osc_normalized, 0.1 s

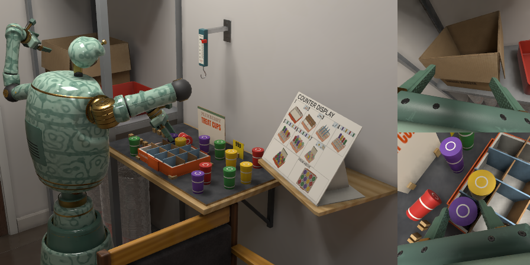R 443 -152 88, 40 -40 -82, -70 -71 0, 61. L 185 631 423, 82 41 -41, 16 -83 -53, 110. Base. Camera -896 -2140 1033, 56 75 -36, 80 -60 -1

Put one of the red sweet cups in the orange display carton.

[0.006, -0.014, 0.086, 0.000, 0.000, 0.000, -0.10, 0.000, 0.000, 0.000, 0.000, 0.000, 0.000, -1.00, 0.000, 0.000, 0.000]
